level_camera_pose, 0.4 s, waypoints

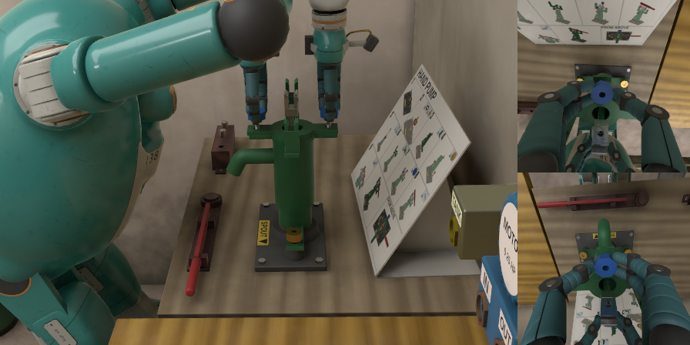R -26 492 1262, 1 100 1, 5 -1 100, 22, tips 0 -19 145, 12 20 146, -12 21 146. L 105 490 1257, 1 100 1, -5 1 -100, 23, tips 0 20 145, 12 -21 146, -12 -20 146. Base. Camera 757, -2 44 90, 100 4 0
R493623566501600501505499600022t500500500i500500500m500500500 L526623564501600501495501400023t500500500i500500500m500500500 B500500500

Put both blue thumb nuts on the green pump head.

R494624565501600500505499600007t500519492i500485495m500484494 L526624564501600501495501400008t500485495i500511496m500510496
